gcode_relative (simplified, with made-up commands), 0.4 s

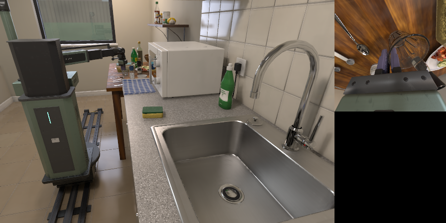R 470 -503 879, 20 -7 -98, 92 -33 21, 8. Base. Camera -1546 -477 1314, 88 -21 -42, -23 -97 0

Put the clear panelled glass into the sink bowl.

G91 G1 X0.5 Y0.0 Z13.3 A0.1 B0.1 C0.0 S0.2
